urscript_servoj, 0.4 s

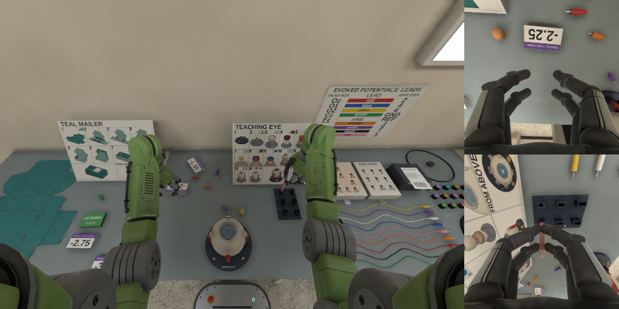R joints 10 -7 71 43 134 139 -62, 525 -248 128, 0 12 -99, -100 -1 0, 0, tips 19 -7 146, 18 5 147, -18 11 148, -18 -11 148. L joints 9 -25 86 45 130 134 -147, 475 262 126, 0 0 -100, 3 -100 0, 36, tips 18 26 147, 18 -26 147, -18 -26 147, -18 26 146. Torso joints 804. Base. Head 0 50. Camera 111 -1 787, 64 0 -77, 0 -100 0
servoj([0.1796, -0.1148, 1.2348, 0.7512, 2.3431, 2.4214, -1.0806]) # right
rq_move(255) # right
set_thumb([0.019, -0.007, 0.146]) # right
set_index([0.018, 0.005, 0.147]) # right
set_middle([-0.018, 0.011, 0.148]) # right
set_ring([-0.018, -0.011, 0.148]) # right
servoj([0.1612, -0.4291, 1.4981, 0.7829, 2.2660, 2.3462, -2.5730]) # left
rq_move(183) # left
set_thumb([0.018, 0.026, 0.147]) # left
set_index([0.018, -0.026, 0.147]) # left
set_middle([-0.018, -0.026, 0.147]) # left
set_ring([-0.018, 0.026, 0.146]) # left
set_torso([0.804])
set_base([0.000, 0.000, 0.0000])
set_head([0.0009, 0.8728])

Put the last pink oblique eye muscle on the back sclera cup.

servoj([0.1051, -0.1665, 1.5075, 0.6055, 2.1855, 2.6233, -1.3386]) # right
set_thumb([0.019, -0.004, 0.145]) # right
set_index([0.018, 0.000, 0.144]) # right
set_middle([-0.018, 0.003, 0.144]) # right
set_ring([-0.018, -0.003, 0.145]) # right
servoj([0.3630, -0.3713, 1.4707, 0.7483, 2.2700, 2.3438, -2.5774]) # left
set_thumb([0.018, 0.025, 0.147]) # left
set_middle([-0.018, -0.025, 0.147]) # left
set_ring([-0.018, 0.025, 0.146]) # left
set_base([0.000, 0.000, -0.0001])
set_head([-0.0015, 0.8731])
